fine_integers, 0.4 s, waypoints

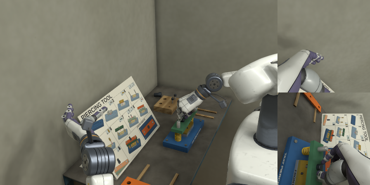R 430 -410 938, 39 -23 -89, 50 87 0, 10, tips 15 29 125, 15 64 126, 7 45 65, -10 42 58, -22 41 52. L 586 46 1196, 28 -95 13, -96 -28 2, 96, tips 15 12 123, 21 -106 124, 4 -106 125, -13 -107 122, -28 -104 102. Base. Camera 43 628 1632, 46 -77 -45, -87 -48 -6
42952,-40997,93788,6955,25908,-1693,970,1507,2944,12500,1502,6366,12617,655,4462,6451,-998,4163,5754,-2156,4097,5205,58629,4606,119594,13116,-9589,14724,9600,1505,1196,12310,2112,-10563,12425,395,-10616,12531,-1256,-10692,12153,-2815,-10438,10222,0,0,0

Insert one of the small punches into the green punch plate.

43776,-43009,99100,7176,25847,-1757,1694,1510,2467,12496,1519,6887,12564,660,4504,7099,-996,4060,6389,-2161,3896,5737,58615,4614,119598,13115,-9589,14725,9600,1503,1196,12310,2112,-10563,12425,394,-10616,12531,-1257,-10692,12153,-2816,-10437,10222,0,-1,0
